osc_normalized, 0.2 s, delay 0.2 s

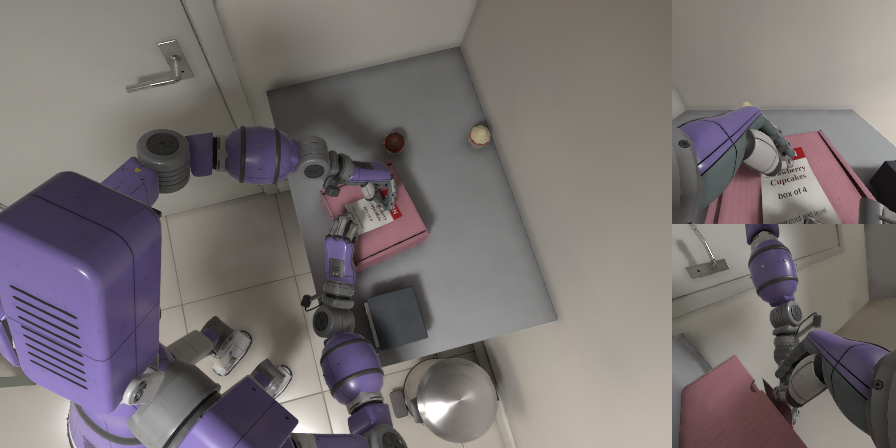R 478 -59 124, 88 25 -41, 26 48 84, 12, tips 15 33 124, 23 60 126, 6 60 125, -10 40 66. L 566 -96 109, -17 -55 -81, -91 40 -8, 0, tips 16 -42 124, 24 -52 125, 6 -48 123, -10 -41 60. Base. Camera 230 -224 1250, 20 16 -97, 63 -78 0

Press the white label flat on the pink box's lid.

[0.009, 0.003, 0.002, 0.000, 0.000, 0.000, 0.75, 0.000, 0.000, 0.000, 0.000, 0.000, 0.000, 0.000, 0.000, 0.000, 0.000, 0.000, 0.000, 0.000, 0.000, 0.000, 0.000, 0.000, 0.000, 1.00, 0.000, 0.000, 0.000, 0.000, 0.000, 0.000, 0.000, 0.000, 0.000, 0.000, 0.000, 0.000, 0.000, 0.000, 0.000]
